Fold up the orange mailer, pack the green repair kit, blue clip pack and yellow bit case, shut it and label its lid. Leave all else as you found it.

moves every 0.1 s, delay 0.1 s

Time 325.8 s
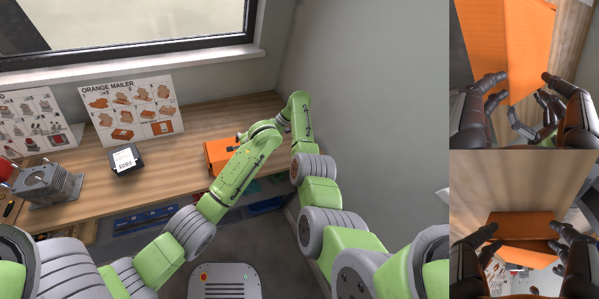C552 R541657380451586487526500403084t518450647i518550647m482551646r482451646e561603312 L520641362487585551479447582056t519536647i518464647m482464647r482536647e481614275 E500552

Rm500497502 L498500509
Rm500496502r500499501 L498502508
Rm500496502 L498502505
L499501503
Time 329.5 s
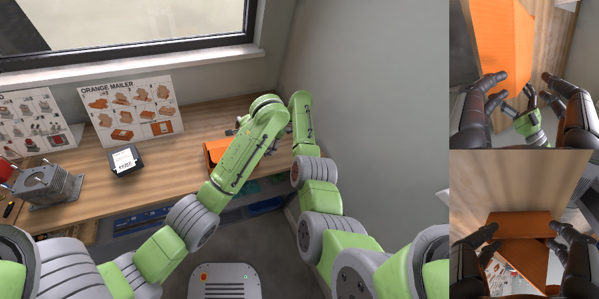C553 R541657378451586488525500403084t518450647i518550647m482550647r482450647e561604308 L518622360487585551479447582056t519536647i518464647m482464647r482536647e483605276 E500552

R497509498 L485521486502500501500
R497508498 L492523492503500500500
L498530492504499501500
R498508498 L501536491504499501500
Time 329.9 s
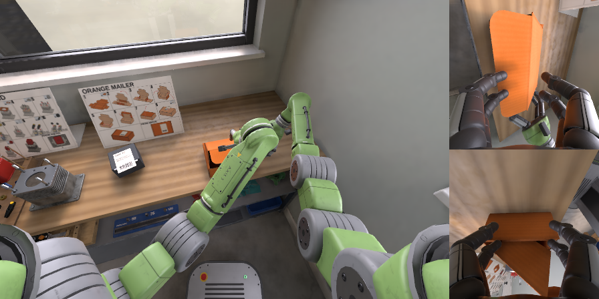C552 R541659379451586488525500403084t518450647i518550647m482551646r482450646e561603311 L514634354486582556479442579056t519536647i518464647m482464647r482536647e476616268 E500552

L501539492503500501500
L499537496502500501500
Rm500498501 L499532500502500500500
L498525504502501500500
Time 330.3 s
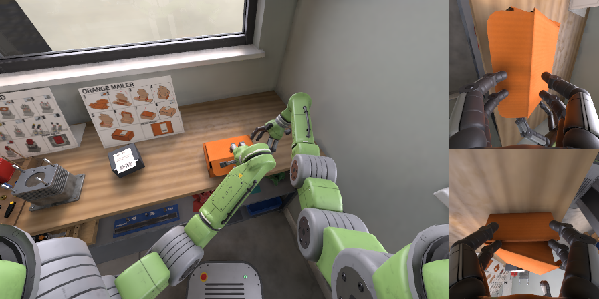C552 R541659379451586488525500403084t518450647i518550647m482551646r482450646e561603311 L514648352484580558480440577056t519536647i518464647m482464647r482536647e474621263 E500552

L498515506
L497504507m500501499
L497493508i500501500
Rm500497502 L497487509
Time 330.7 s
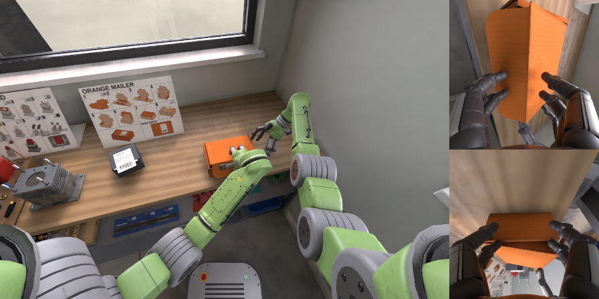C552 R541659379451586488525500403084t518450647i518550647m482551646r482450646e561603311 L514652355485579559480439577057t519536647i518462647m482464646r482536647e473623263 E500552

L497483509499499500500
L497482510497500499500i500503500m500500501
L496483511496500499500
L496487512496500499500i500504499
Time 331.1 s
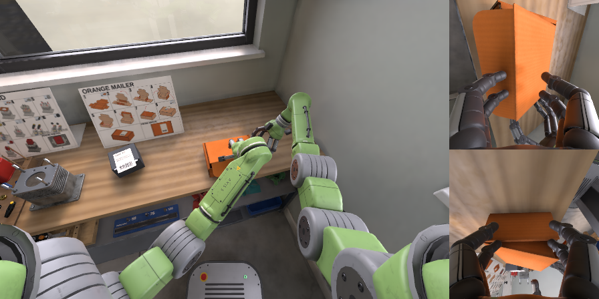C552 R541659379451586487525500403084t518450647i518550647m482551646r482450646e561603311 L513646358485581557480441578057t519536647i518462647m482464646r482536647e474621267 E500552

L497493511496500499500
L496498509496500499500i500501500
Rm500496502 L496501508497500499500i500499500
L497502506
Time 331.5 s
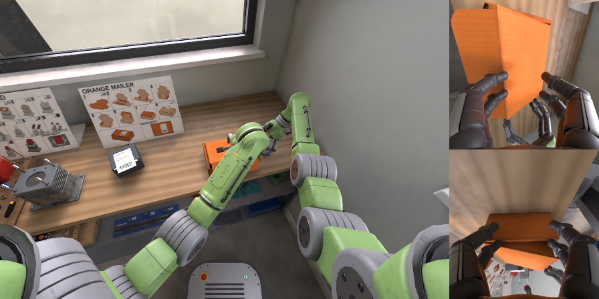C552 R541659379451586487525500403084t518450647i518550647m482551647r482450646e561603311 L512643362487585552479447582054t519536647i518465646m482462647r482536647e476617272 E500552

Rm500496501 L498502504i500499500m500504499
hold
Lm500507499
Lm500508499
L499497499t500506500i500493500m500502500r500506500
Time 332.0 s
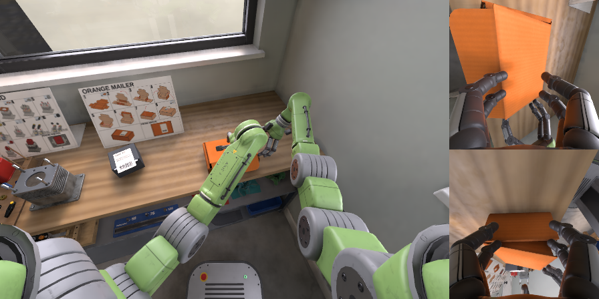C552 R541659379451586487525500403084t518450647i518550647m482550647r482449646e561603311 L511644364487585551479447582055t519536647i518465646m482460646r482536647e476616274 E500552

L500489497t500512500i500488500m500495500r500512500
L500483495499500500500t500516500i500483500m500486501r500517500
L501478494497500500500t500517500i500478500m500480501r500518500
L501475495495500499500t500517500i500474499m500480500r500518500
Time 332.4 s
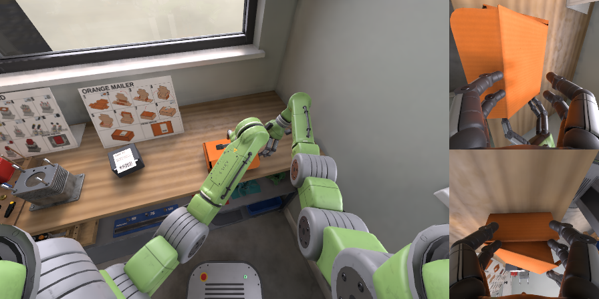C553 R541659379451586487525500403084t518450647i518550647m482551646r482450646e561603311 L512639362487585551479448583077t519547647i518454647m482456647r482546647e477615273 E500552

L502474498494500498500t500514499i500483499m500484499r500515499
L503476500493500498500i500494499
Rm500495501 L504478502492500498500t500504500r500504500
L504482500491500498500i500502500
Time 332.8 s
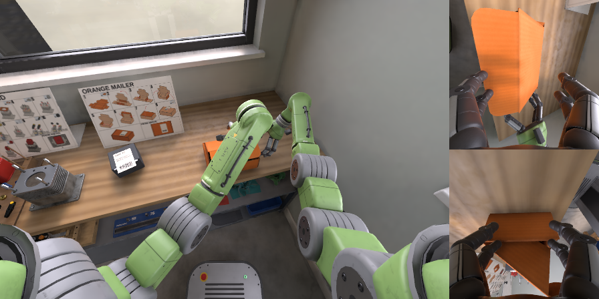C553 R541659379451586487525500403084t518450647i518550647m482551646r482450646e561603311 L513628361489590542478456587118t519566646i518432646m482434647r482566646e480604279 E500552

L504487496490500498500
Rr500500501 L504494493490500498500
L505500492491500497500
L505506492491500497500
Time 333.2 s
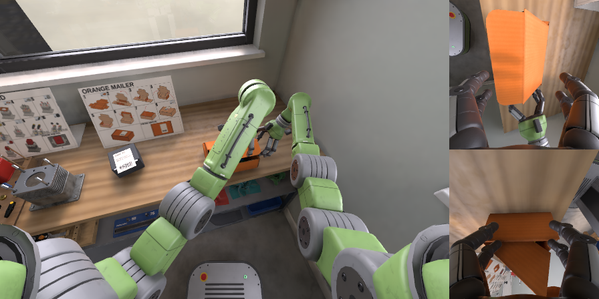C553 R541659379451586487525500403084t518450647i518550647m482551646r482450646e561603311 L516624359492595529477470592118t519567647i518433646m482433646r482567647e481596283 E500552

L504510494491500498500
Rm500494502 L504513497492500498500
L504515499494500498500
L503515500495500498500
